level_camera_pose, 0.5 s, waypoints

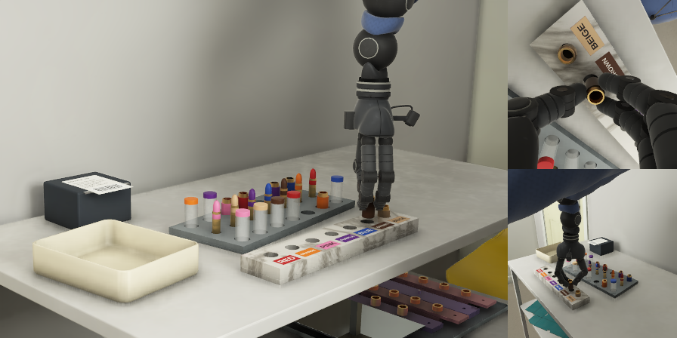R 214 399 1456, 0 100 -7, 12 -7 -99, 11, tips 0 -17 176, 15 16 178, -15 16 177. Camera 472, 1 24 97, 100 -2 0
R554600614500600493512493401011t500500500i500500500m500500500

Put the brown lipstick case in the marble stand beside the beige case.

R553602614500600493512493401000t500508497i500493497m500494498
